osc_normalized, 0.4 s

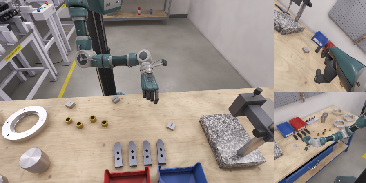R 597 -211 976, 27 -25 -93, 73 -58 37, 28, tips 16 18 106, 17 77 107, 6 44 74, -10 41 66, -21 39 59. Camera 834 -597 1506, -46 52 -72, 75 66 -1

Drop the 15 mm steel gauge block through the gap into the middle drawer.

[0.344, -0.047, 0.014, -0.190, 0.264, 0.319, 0.43, 0.000, 0.000, 0.000, 0.000, 0.000, 0.000, 0.000, 0.000, 0.000, 0.000, 0.000, 0.000, 0.000, 0.000, 0.000]
